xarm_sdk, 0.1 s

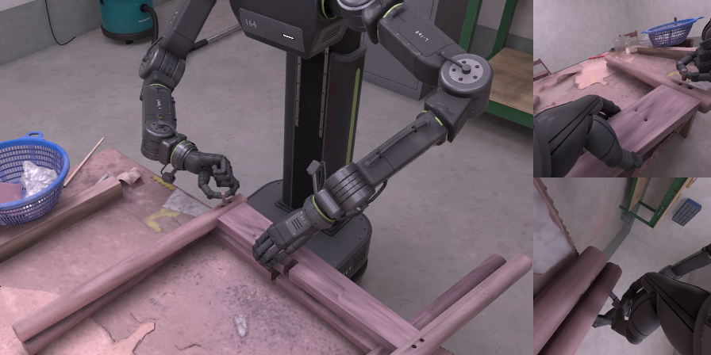R 494 192 88, 49 84 -23, -86 50 0, 0, tips 15 31 90, 16 46 92, 5 38 53, -9 36 47, -18 35 43. L 500 328 52, -12 -41 -91, -96 27 0, 65, tips 13 -3 104, 18 -82 106, 3 -80 105, -10 -77 102, -23 -79 90. Camera 1104 818 836, -60 -50 -62, -65 76 0
right.set_servo_cartesian([493.7, 191.5, 87.7, 179.6, 76.8, -120.6])
right.set_gripper_position(0)
right.move_thumb(15.2, 31.4, 90.1)
right.move_index(15.9, 45.7, 91.5)
right.move_middle(5.5, 37.5, 52.9)
right.move_ring(-8.9, 35.7, 46.8)
right.move_little(-18.3, 35.0, 42.9)
left.set_servo_cartesian([499.5, 328.3, 51.7, 179.8, -24.9, -105.6])
left.set_gripper_position(690)
left.move_thumb(12.9, -2.7, 104.4)
left.move_index(17.6, -82.0, 105.6)
left.move_middle(3.3, -79.6, 104.9)
left.move_ring(-10.3, -77.0, 101.9)
left.move_little(-23.2, -78.9, 90.3)

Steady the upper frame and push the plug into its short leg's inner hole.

right.set_servo_cartesian([494.4, 191.1, 86.6, 180.9, 77.4, -119.4])
right.move_thumb(16.2, 44.2, 83.5)
right.move_index(18.7, 31.7, 81.4)
right.move_ring(-9.0, 35.9, 46.5)
right.move_little(-17.9, 34.3, 43.0)
left.set_servo_cartesian([499.1, 327.8, 50.4, 179.7, -25.0, -106.1])
left.set_gripper_position(535)
left.move_thumb(7.4, -21.8, 103.1)
left.move_index(18.5, -74.3, 106.8)
left.move_middle(3.2, -73.8, 105.2)
left.move_ring(-10.0, -73.7, 102.0)
left.move_little(-23.0, -78.6, 90.7)
